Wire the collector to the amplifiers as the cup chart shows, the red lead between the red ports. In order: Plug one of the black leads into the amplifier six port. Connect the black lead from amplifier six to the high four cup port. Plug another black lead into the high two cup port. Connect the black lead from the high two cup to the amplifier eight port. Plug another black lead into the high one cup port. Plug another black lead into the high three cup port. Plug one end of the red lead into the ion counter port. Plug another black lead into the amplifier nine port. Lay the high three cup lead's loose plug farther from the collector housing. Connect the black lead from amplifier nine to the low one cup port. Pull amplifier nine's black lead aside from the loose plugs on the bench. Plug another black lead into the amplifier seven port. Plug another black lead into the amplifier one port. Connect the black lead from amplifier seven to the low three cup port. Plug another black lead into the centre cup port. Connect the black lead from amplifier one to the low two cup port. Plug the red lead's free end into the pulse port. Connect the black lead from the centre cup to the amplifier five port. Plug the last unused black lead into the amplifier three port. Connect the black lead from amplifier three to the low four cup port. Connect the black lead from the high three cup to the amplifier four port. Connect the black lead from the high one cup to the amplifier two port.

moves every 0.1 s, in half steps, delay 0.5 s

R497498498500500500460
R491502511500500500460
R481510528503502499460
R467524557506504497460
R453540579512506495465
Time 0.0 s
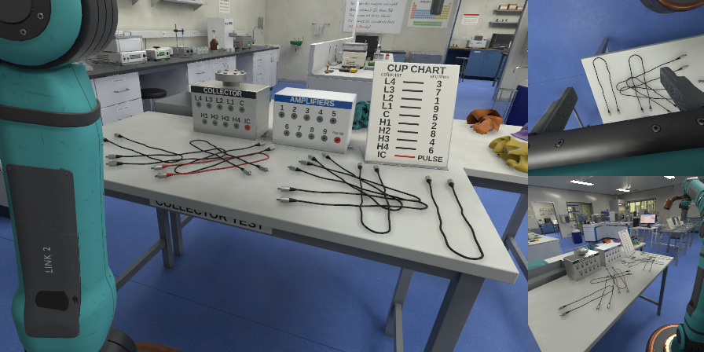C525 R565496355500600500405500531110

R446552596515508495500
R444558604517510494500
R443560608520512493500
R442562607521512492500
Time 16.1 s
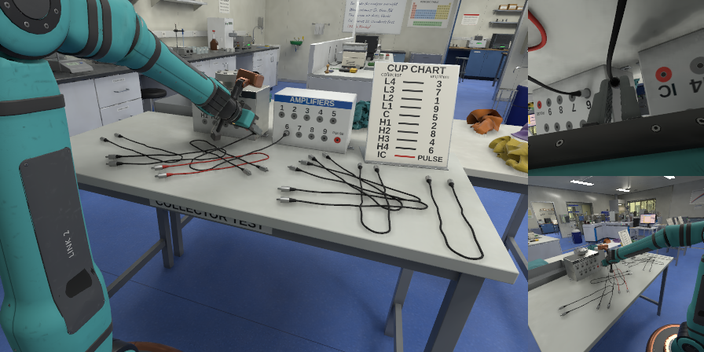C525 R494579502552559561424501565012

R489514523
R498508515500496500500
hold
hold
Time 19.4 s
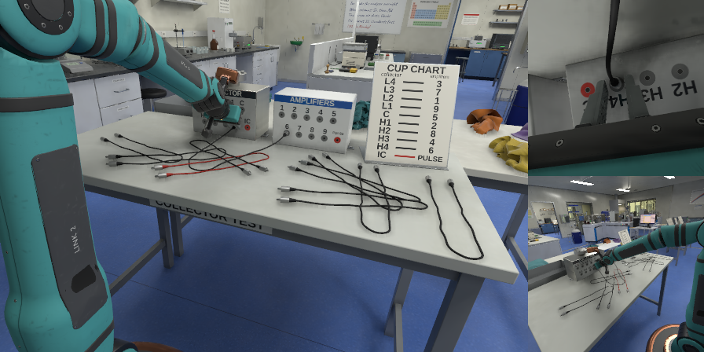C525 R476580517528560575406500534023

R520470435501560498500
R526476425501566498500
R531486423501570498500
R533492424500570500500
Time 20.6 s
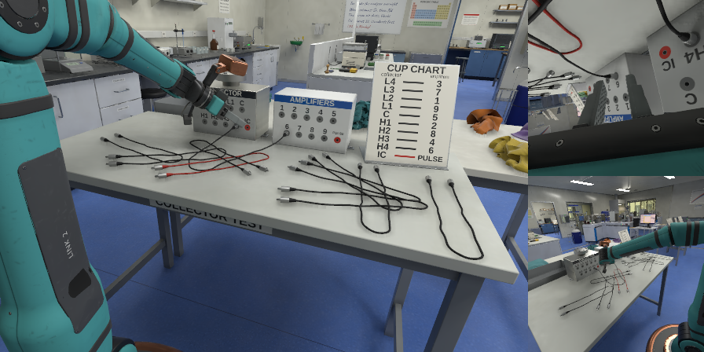C525 R484570489575560530464499593027

R523510418496570500500
R521522424497568501500
R521536433497564501500
R516544449497554501500
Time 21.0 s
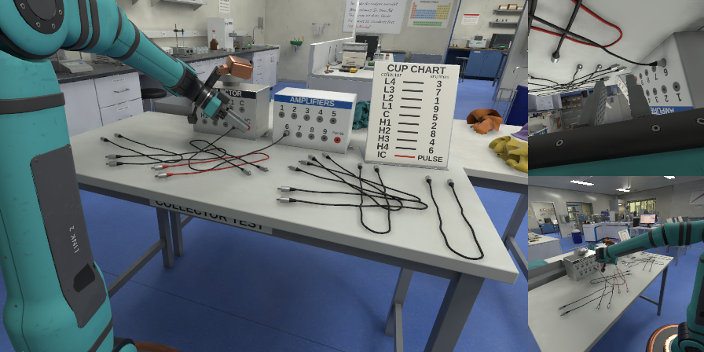C525 R489570476580559497505499600027

R511546465497538501500
R508534479497524501500
R502520489
R500506496
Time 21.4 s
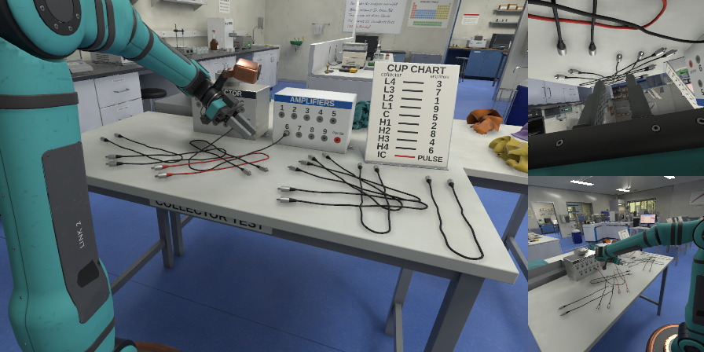C525 R493571463572559465545499589027

hold
hold
R512512488499500502500
R525524477
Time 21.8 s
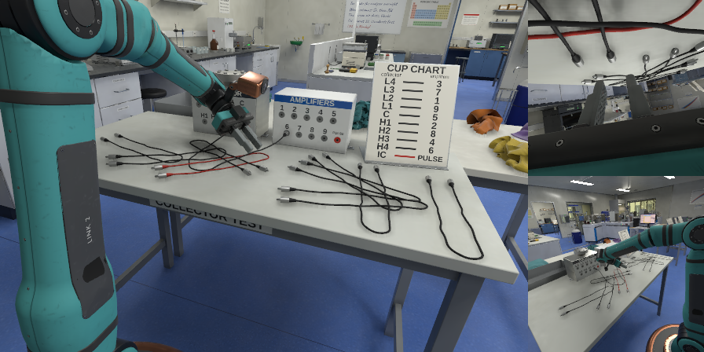C525 R495578456561559447566499575027

R531536472
R526538476
R515536483
R509530489
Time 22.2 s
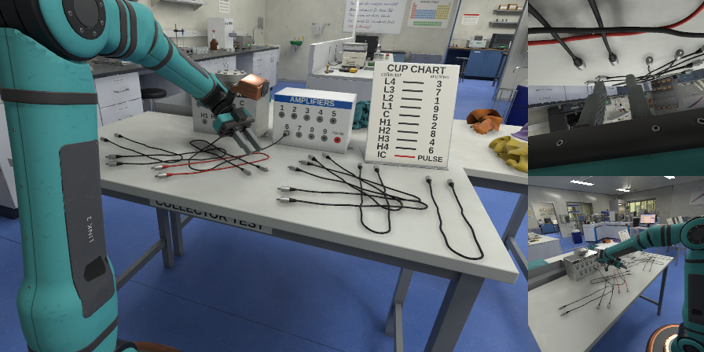C525 R495579455560559445568500574027

R503520495
hold
R499502497
R499500497
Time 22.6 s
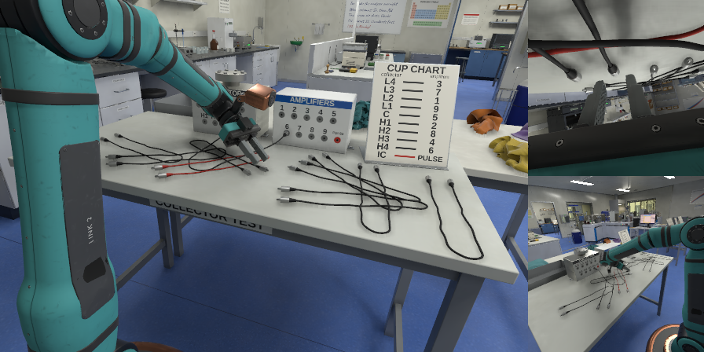C525 R500586451559559445568500574027

R499498497500500500473
hold
hold
hold
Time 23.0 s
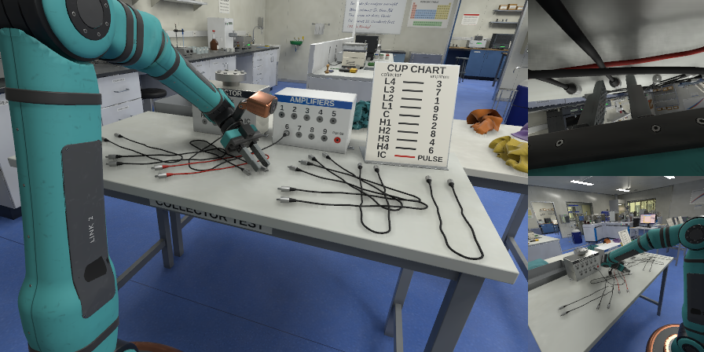C525 R501589451560559445568500574027

hold
hold
R497488501
R492476505500496500500
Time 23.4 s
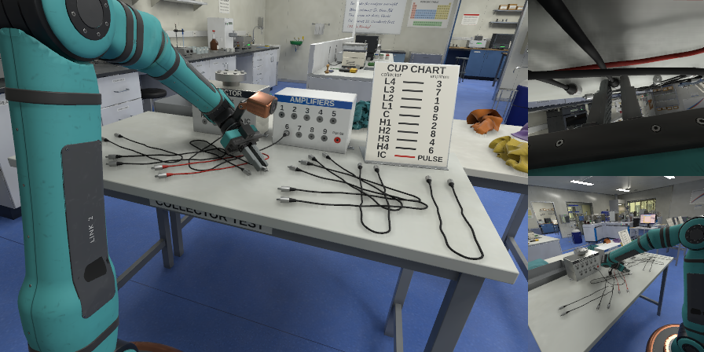C525 R501589450560559445568501574012

R478462522500482500500
R461454539502466501500
R444452555502450501500
R435456566502440501500
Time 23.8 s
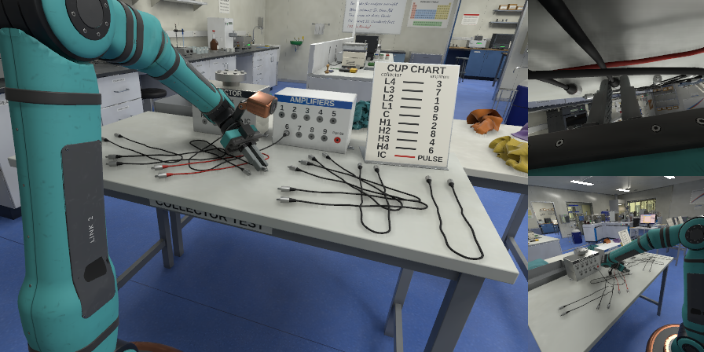C525 R501589450559559445568501574012

R432464572502434501500
R432472572502432501500
R435474571502432501500
R435476571503432502500
